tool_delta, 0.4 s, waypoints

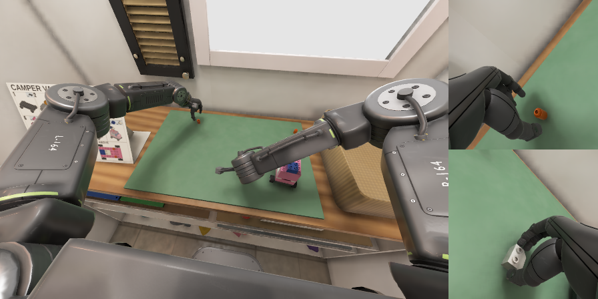R 64 506 303, 1 100 0, 14 0 99, 37, tips 13 15 105, 20 65 105, 6 65 105, -9 34 55, -18 33 49. L -133 475 597, 0 100 0, -40 0 -92, 30, tips 13 -10 104, 13 -69 105, 5 -36 63, -8 -34 56, -18 -33 50. Base. Head 8 51. Camera 538, 0 78 62, 100 0 0

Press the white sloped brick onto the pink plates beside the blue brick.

R500500503500501500487t500507500i500492500m500492500r500500500l500500501 L500500500500500500487t500495500i500509500m500500500r500500500l500500499 B500500500 E499500
